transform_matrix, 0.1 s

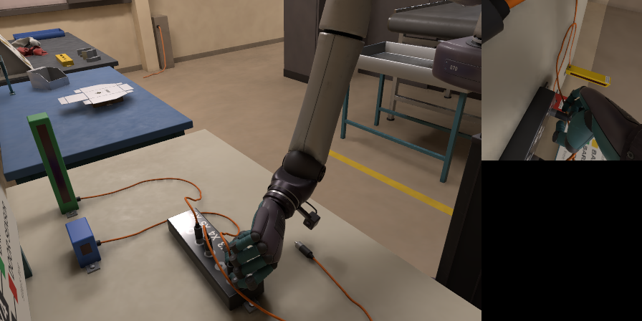R 716 49 56, 88 -19 -43, 20 98 -2, 10, tips 17 29 106, 18 64 107, 7 44 71, -10 41 62, -22 40 55. Base. Camera 848 474 501, -33 -81 -48, -91 41 -6
matrix: -0.425 0.198 0.883 0.716 0.070 0.980 -0.186 0.049 -0.902 -0.017 -0.431 0.056; gripper: 0.010; thumb: 0.017 0.029 0.106; index: 0.018 0.064 0.107; middle: 0.007 0.044 0.071; ring: -0.010 0.041 0.062; little: -0.022 0.040 0.055
base: 0.000 0.000 0.000

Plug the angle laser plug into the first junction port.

matrix: -0.431 0.202 0.880 0.703 0.074 0.979 -0.188 0.050 -0.899 -0.016 -0.437 0.068; gripper: 0.016; thumb: 0.017 0.025 0.107; index: 0.017 0.068 0.108; middle: 0.007 0.043 0.074; ring: -0.010 0.040 0.064; little: -0.021 0.040 0.057
